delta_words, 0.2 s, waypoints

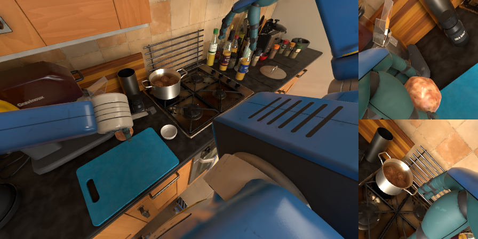R 184 177 477, 1 100 0, -66 0 75, 96, tips 15 -12 123, 21 106 124, 4 106 125. L -192 409 281, 1 100 0, 66 0 -75, 44, tips 15 -14 125, 22 -74 126, 4 -73 126. Base. Camera 591, 0 77 64, 100 -1 0

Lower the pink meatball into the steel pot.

R right 5 down 2 away 3 tipaway 0 L right 4 away 3 tipaway 0 close 15t500494499i500503500m500502499 B496466498
